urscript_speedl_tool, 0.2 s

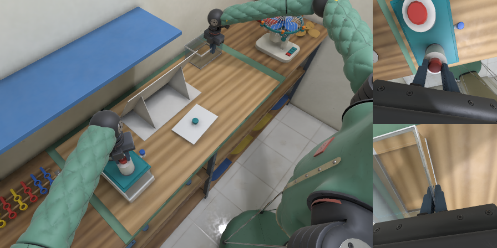R 150 933 1160, 0 100 1, 72 1 -69, 4. L -227 777 386, 0 100 0, 94 0 33, 28. Base. Camera 1021, 0 82 57, 100 0 0

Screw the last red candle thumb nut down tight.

speedl(in_tool([0.000, 0.000, 0.000, 0.00, 0.00, 0.00]), a=5) # right
rq_move(254) # right
speedl(in_tool([-0.001, -0.002, 0.001, -0.01, 0.03, 0.58]), a=5) # left
rq_move(216) # left
set_base([0.000, 0.000, 0.00])
